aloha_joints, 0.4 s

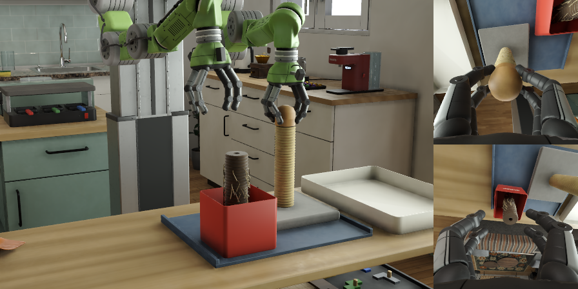R joints -4 21 66 30 127 140 36, 638 -155 336, 15 2 -99, -8 100 0, 69, tips 19 -43 147, 18 43 146, -18 42 146, -18 -43 147. L joints -13 19 81 1 135 126 -133, 591 85 280, 0 0 -100, -20 -98 0, 32, tips 20 23 146, 18 -25 146, -18 -25 146, -18 25 146. Torso joints 821. Base. Camera 1865 -860 556, -85 49 -22, 50 87 -1
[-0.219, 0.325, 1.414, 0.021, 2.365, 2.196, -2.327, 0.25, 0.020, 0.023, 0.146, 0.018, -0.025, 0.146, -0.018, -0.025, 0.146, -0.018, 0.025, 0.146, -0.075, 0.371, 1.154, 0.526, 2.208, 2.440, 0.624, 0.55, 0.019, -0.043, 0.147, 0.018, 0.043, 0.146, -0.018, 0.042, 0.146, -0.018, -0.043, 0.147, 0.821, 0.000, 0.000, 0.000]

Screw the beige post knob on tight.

[-0.217, 0.319, 1.420, 0.026, 2.368, 2.194, -2.524, 0.13, 0.018, -0.004, 0.133, 0.020, 0.014, 0.126, -0.016, 0.013, 0.127, -0.016, -0.014, 0.127, -0.075, 0.370, 1.154, 0.526, 2.208, 2.440, 0.624, 0.55, 0.019, -0.043, 0.147, 0.018, 0.043, 0.146, -0.018, 0.043, 0.146, -0.018, -0.043, 0.147, 0.821, 0.000, 0.000, 0.000]
